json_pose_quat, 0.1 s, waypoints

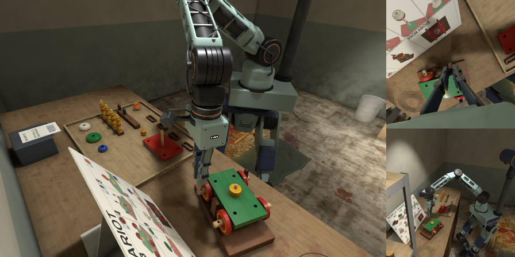R 548 -176 129, 1 0 -100, -87 -49 -1, 12. Base. Camera 935 -157 535, -82 -9 -56, -14 99 4
{"arm": {"position": [0.548, -0.176, 0.129], "rotation": [0.003, -0.862, 0.507, -0.006], "gripper": 0.012}, "base": [0.000, 0.000, 0.000]}

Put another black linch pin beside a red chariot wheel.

{"arm": {"position": [0.548, -0.176, 0.128], "gripper": 0.000}}
